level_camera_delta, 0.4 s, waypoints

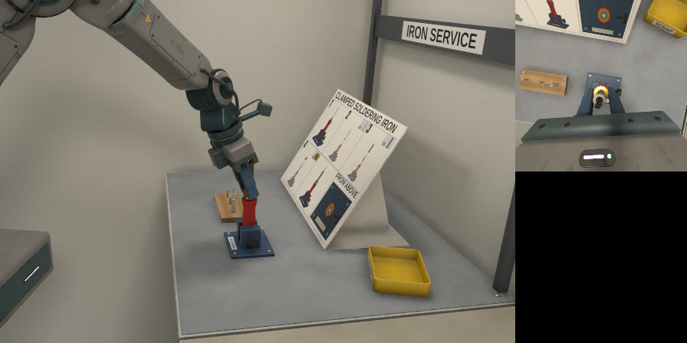R -6 375 949, 34 93 16, 43 0 -90, 26. Camera 504, 1 33 94, 100 -3 0

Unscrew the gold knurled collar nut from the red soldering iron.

R500497499501480499475
